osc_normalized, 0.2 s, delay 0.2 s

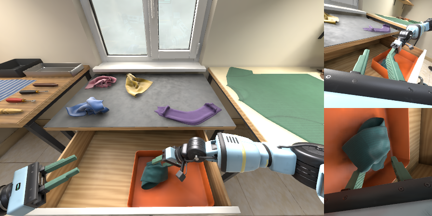R 440 10 57, 1 70 -72, 0 72 70, 59. L 371 288 237, 61 -78 -11, -79 -61 -1, 40. Base. Head 0 43. Camera 241 0 609, 73 0 -68, 0 -100 0

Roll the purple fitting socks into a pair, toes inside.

[-0.003, -0.037, 0.066, -0.052, -0.001, -0.001, -0.08, 0.000, 0.000, 0.000, 0.000, 0.000, 0.000, 0.28, 0.000, 0.000, 0.000, 0.000, 0.000]
